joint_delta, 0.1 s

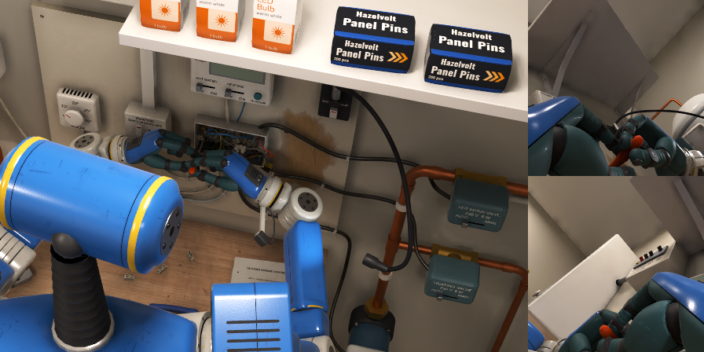R joints 25 20 -3 81 130 -65 -87, 598 -81 310, 26 93 -25, 4 25 97, 0, tips 16 37 124, 17 55 126, 6 45 63. L joints 50 10 -20 46 139 -77 -97, 617 -82 307, -9 -96 -28, 5 28 -96, 5, tips 15 -33 124, 16 -62 126, 7 -44 68. Torso joints 752. Camera -590 -215 1515, 70 0 -71, 6 -100 6

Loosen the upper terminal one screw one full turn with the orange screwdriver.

R502500500497500500499501t498511497i501490497m500500500 L499501500503500501502501t500501501i499500500m500500502
